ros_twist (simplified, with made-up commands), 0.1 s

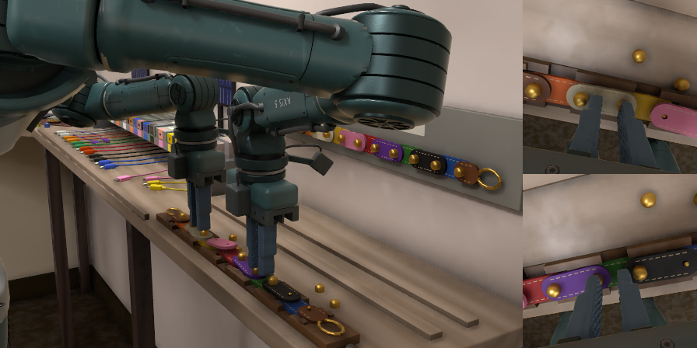R 357 -80 29, 1 3 -100, 1 -100 -3, 17. L 356 120 29, 1 -1 -100, 1 -100 1, 17. Base. Camera -30 -770 359, 47 84 -25, 87 -49 0

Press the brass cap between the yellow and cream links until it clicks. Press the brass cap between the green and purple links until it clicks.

right_twist: {linear: {x: 0.000, y: 0.000, z: 0.000}, angular: {x: 0.00, y: 0.00, z: 0.00}}
right_gripper: {position: 0.018}
left_twist: {linear: {x: 0.000, y: 0.000, z: 0.000}, angular: {x: 0.00, y: 0.00, z: 0.00}}
left_gripper: {position: 0.018}
cmd_vel: {linear: {x: 0.000, y: 0.000}, angular: {z: 0.00}}
